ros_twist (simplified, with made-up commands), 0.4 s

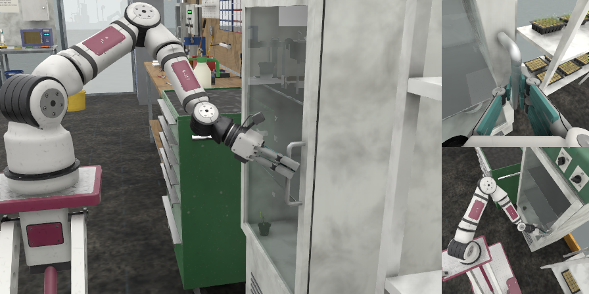R 111 -590 442, -44 -79 -44, -88 48 1, 11. Camera -878 -195 814, 93 -21 -29, -22 -98 -1

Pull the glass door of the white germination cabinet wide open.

twist: {linear: {x: 0.010, y: 0.095, z: 0.000}, angular: {x: 0.00, y: -0.01, z: -0.31}}
gripper: {position: 0.000}
